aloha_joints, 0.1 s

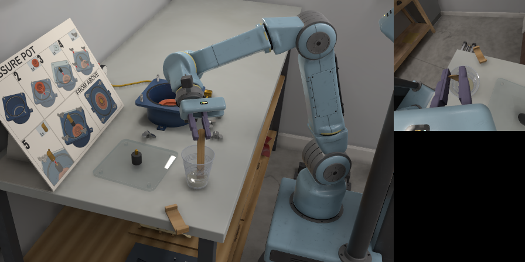R joints -26 10 -4 101 31 105 34, 367 317 142, -44 79 -43, 87 49 1, 17. Torso joints 256. Camera 132 1173 732, 22 -81 -55, -96 -29 3
[-0.462, 0.183, -0.073, 1.771, 0.549, 1.835, 0.585, 0.23, 0.256]

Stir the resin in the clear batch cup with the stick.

[-0.474, 0.208, -0.068, 1.736, 0.563, 1.820, 0.610, 0.01, 0.256]
